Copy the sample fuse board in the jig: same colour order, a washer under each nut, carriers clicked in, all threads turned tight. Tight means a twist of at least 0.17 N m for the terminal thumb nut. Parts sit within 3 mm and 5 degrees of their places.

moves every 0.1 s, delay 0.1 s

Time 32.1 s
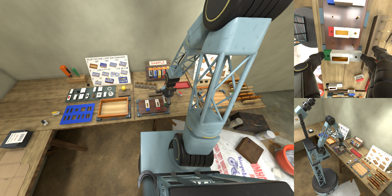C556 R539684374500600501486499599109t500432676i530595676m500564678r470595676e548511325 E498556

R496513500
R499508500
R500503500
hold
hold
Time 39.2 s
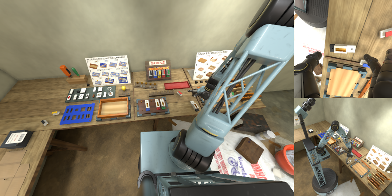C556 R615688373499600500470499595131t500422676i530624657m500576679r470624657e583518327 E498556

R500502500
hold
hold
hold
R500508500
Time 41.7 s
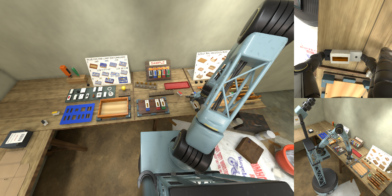C556 R616705373500600501470499596109t500432676i530613667m500565678r470615665e591529339 E498556

Ri500496503r500492505
Ri500497502r500492505
Ri500495503r500492505
R500497500i500498501r500492505
R500488500i500498501r500492504
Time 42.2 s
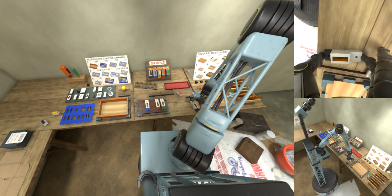C556 R616705373500600501470499596109t500433676i530606671m500565678r470604672e591529339 E498556

R497474500i500497502
R492460500
R483456501t500530499r500497501
R472462502500501500500i500499500
R459474503500502500500
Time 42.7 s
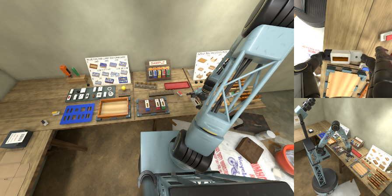C556 R608687373500600502471499596109t500433676i530603673m500565678r470595676e579516327 E498556

R446485504499502500500
R439493504499502500500t500531499i500497501m500453495
R437497504500502500500
R438499503500503501500i500495502
R438500504500503501500i500495502e474497499
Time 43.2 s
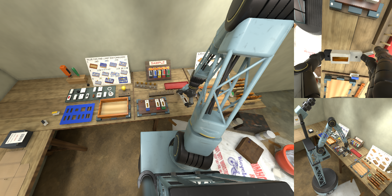C556 R580683375501600501475499597109t500433676i530600674m500565678r470595676e563512324 E498556

R437500503500502501500e482498498
R436500501500502501500e488498498
R437499500500502501500e490499499
R438500499500502501500e491500501
R440500497500502501500e487501502
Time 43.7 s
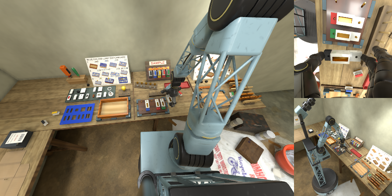C556 R543683375501600501480499598109t500433676i530595676m500565678r470595676e550510324 E498556

R441500496500502501500e478501502
R440499495500502501500e472502501
R439500493500503500500e469502500
R439500492500503500500e468503499
R439499492500502501500e468504498
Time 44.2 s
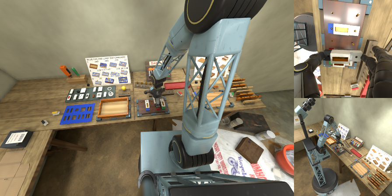C556 R511683371501600501485499599109t500433676i530595676m500565678r470595676e534512324 E498556

R440499492500502501500e469504498
R450501494
R462504495500501501500
R477509497
R489514498
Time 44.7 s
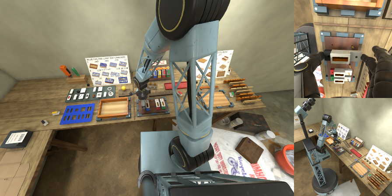C556 R488684368501600501487499599109t500433676i530595676m500565678r470595676e522514324 E498556

R497513499
R500508500
R501503500
hold
hold
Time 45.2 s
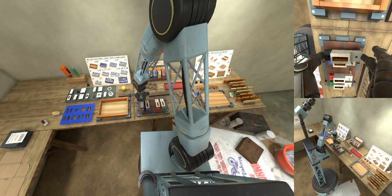C556 R486689368500600501487499599109t500433676i530595676m500565678r470595676e518517327 E498556

hold
hold
R500501499
R500503499501501500500
R501504498501501501500
R501504499
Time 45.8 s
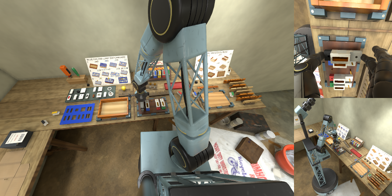C556 R486691367499600502488498599109t500433676i530595676m500565678r470595676e517517328 E498556

R501504500
R499504500
R499504500
R500504500
R501505500
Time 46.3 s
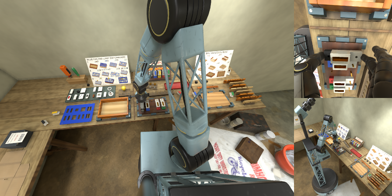C556 R486693367499600502488498599109t500433676i530595676m500565678r470595676e517518329 E498556

R500505499
R500505499
R500504500
R501504500
R501504500
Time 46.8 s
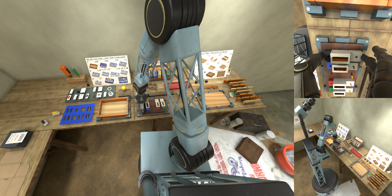C556 R486696367499600502488498599109t500433676i530595676m500565678r470595676e515520331 E498556

R500505500
R500505500
R500505500
R500504500
R500503500
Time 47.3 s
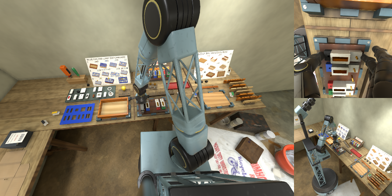C556 R486699367499600502488498599109t500433676i530595676m500565678r470595676e513522333 E498556

hold
hold
R500499500500500500500
hold
hold
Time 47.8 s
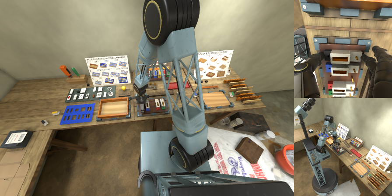C556 R486699367499600501488499599109t500433676i530595676m500565678r470595676e514523334 E498556

hold
R500500500t500522500m500467498
R501501500501500500500t500506501m500490501
R501502500t500499500m500500501
Rm500501500
hold
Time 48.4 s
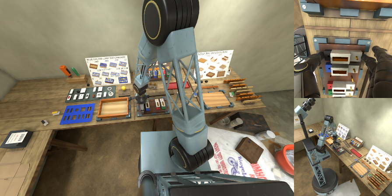C556 R486699368499600501488499599112t500432676i530595676m500567678r470595676e513523334 E498556

Rt500499501
Rt500496501m500502500
Rt500491501i500512494m500508500r500512494
R501501499t500487500i500517491m500509500r500520489
Rt500486499i500517490m500506500r500520488
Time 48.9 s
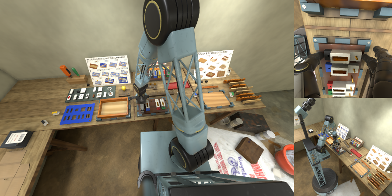C556 R486699368499600501488499599123t500426677i530601673m500573678r470601673e513523334 E498556

R500499500t500494499i500516489m500501500r500516489
R500493500t500497499i500513490r500511491
R500486500t500502500i500509492r500507494
R500478500t500503500i500505496r500504496
R500474500t500504500
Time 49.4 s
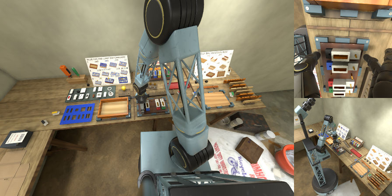C556 R486694367499600502488498599133t500419676i530623658m500575678r470623658e516519330 E498556

R500478500t500504500r500502499
R500485500499500499500
R500492500
R499495501
hold
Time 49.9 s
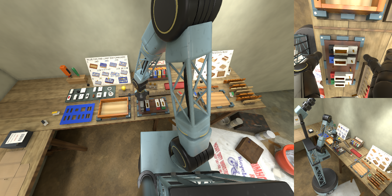C556 R486686367500600501488499599129t500423676i530624657m500575678r470625657e519515325 E498556

hold
hold
hold
R501494500
R500487500
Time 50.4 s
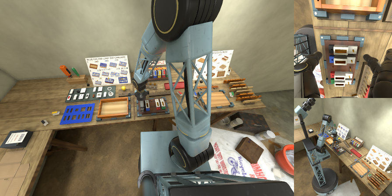C556 R486685367500600501488499599129t500423676i530624657m500575678r470625657e520514324 E498556

R500478499
R500473499
R501476500
R501484501
R500491501
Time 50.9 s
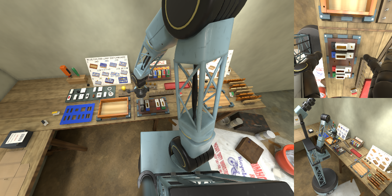C556 R486674367500600502488499599129t500423676i530624657m500575678r470625657e524510316 E498556

R499495500
hold
R500499500
hold
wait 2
B500500497
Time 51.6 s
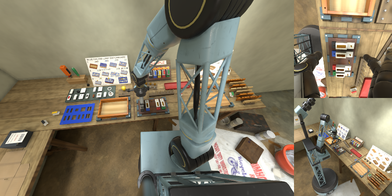C556 R486672367500600501488499599129t500423676i530624657m500575678r470625657e526508314 E498556

B500500491
B500500484
B500500477
R501500501 B500500471
B500500465
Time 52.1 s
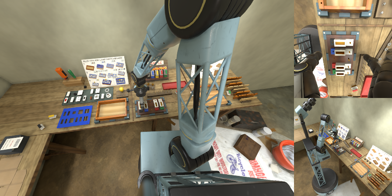C556 R486672367500600501488499599129t500423676i530624657m500575678r470625657e526508314 E498556

B500500459
B500500453
R501500500 B500500448
B500500443
B500500438
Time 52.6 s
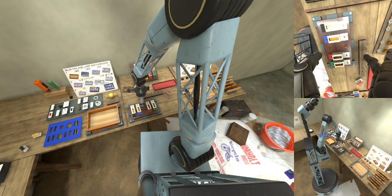C556 R486672368500600501488499599129t500423676i530624657m500575678r470625657e527509315 E498556

B500500434
B500500430
B500500427
R503500500500501501500 B500500424
R506499501500501501500 B500500422
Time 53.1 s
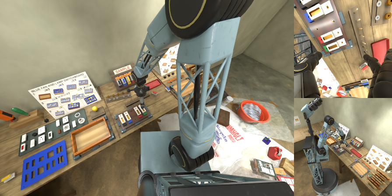C556 R488672368501600501488499599129t500423676i530624657m500575678r470625657e530508315 E498556

B500500421
B500500420
B500500419
B500500419
B500500420
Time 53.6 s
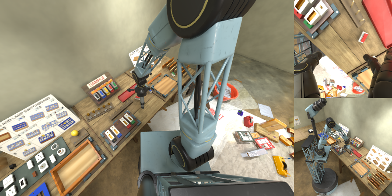C556 R488672368500600501489499599129t500423676i530624657m500575678r470625657e528508314 E498556

B500500421
B500500422
B500500424
B500500427
B500500431
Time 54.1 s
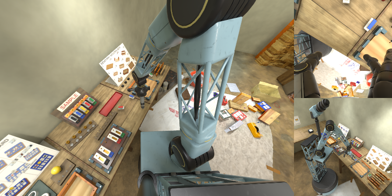C556 R488672368500600501489499599129t500423676i530624657m500575678r470625657e528508314 E498556

B500500434
B500500438
B500500442
B500500448
B500500453
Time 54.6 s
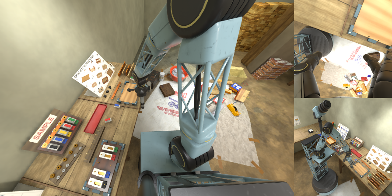C556 R488672368500600501489499599129t500423676i530624657m500575678r470625657e528508314 E498556

R500500500 B500500459
B500500464
B500500471
B500500477
B500500484
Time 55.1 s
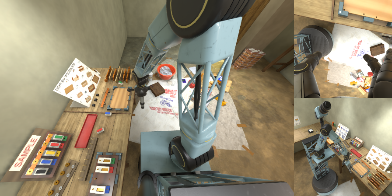C556 R487672368500600501489499599129t500423676i530624657m500575678r470625657e528508315 E498556

R500500499500499500500 B500500490
B501500496
B506500499
B513500501
B521500501
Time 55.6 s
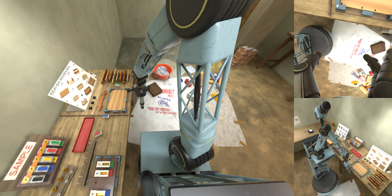C556 R486672368500600501488499599129t500423676i530624657m500575678r470625657e526508316 E498556

B528500501
B536500500
B543500500
B550500500
B555500500
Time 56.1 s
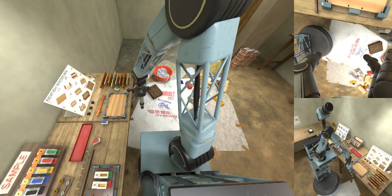C556 R486672368500600501488499599129t500423676i530624657m500575678r470625657e525509319 E498556

B560500500
B565500501
B568500500
B571500500
B572500500
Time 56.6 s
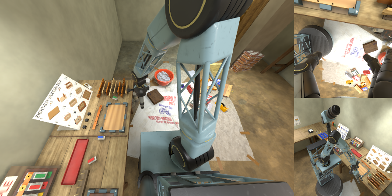C556 R486672368500600501488499599129t500423676i530624657m500575678r470625657e526509316 E498556

B572500500
B572500499
B571500499
B569500499
R500501501 B565500500
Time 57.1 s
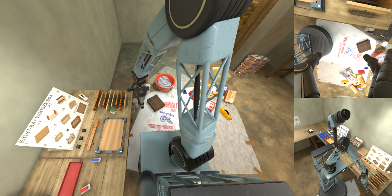C556 R486672368500600501488499599129t500423676i530624657m500575678r470625657e526509319 E498556

B561500500
B556500500
B551500500
B545500500
B538500500
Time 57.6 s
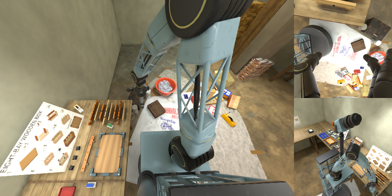C556 R486672367500600501488499599129t500423676i530624657m500575678r470625657e526509316 E498556

B530500500
B522500500
B514500500
hold
B501500503
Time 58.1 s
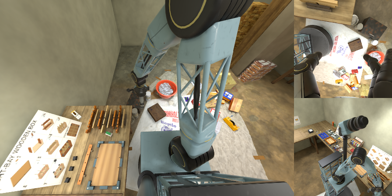C556 R486672367500600501488499599129t500423676i530624657m500575678r470625657e526509314 E498556

B500500511
B500500520
B500500528
R499501499 B500500536
B500500543
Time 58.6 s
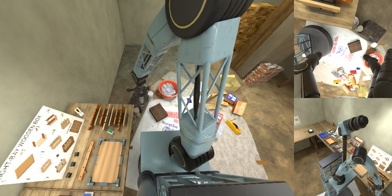C556 R486672367500600501488499599129t500423676i530624657m500575678r470625657e525509314 E498556

B499500550
B499500557
B500500563
B500500567
R500501500 B500500571
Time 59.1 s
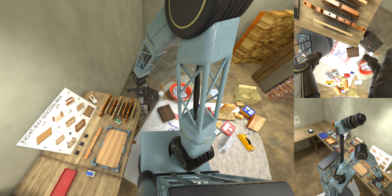C556 R486672367500600501488499599129t500423676i530624657m500575678r470625657e526509315 E498556

B500500575
B500500578
B500500579
R500501499 B500500579
B500500578
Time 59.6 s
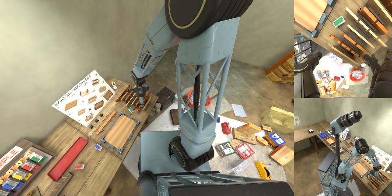C556 R486672367500600501488499599129t500423676i530624657m500575678r470625657e524509314 E498556

B500500577
B500500574
B500500571
B500500567
B500500562
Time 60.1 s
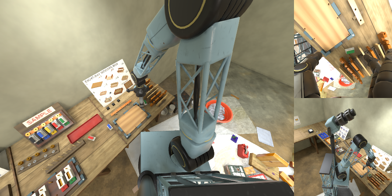C556 R486673367500600501488499599129t500423676i530624657m500575678r470625657e526509314 E498556

B500500557
B500500550
B500500543
R501500501 B500500535
B500500528
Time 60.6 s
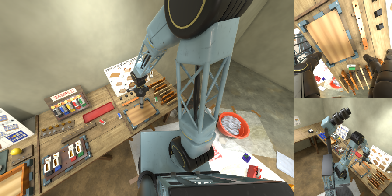C556 R486672367500600501488499599129t500423676i530624657m500575678r470625657e525509314 E498556

B500500519
R501501500 B500500511
hold
hold
hold
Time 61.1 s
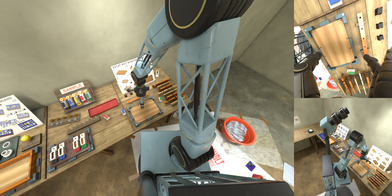C556 R486672367500600501488499599129t500423676i530624657m500575678r470625657e526509314 E498556

E507499
E529497
E561493
E593490
E611488
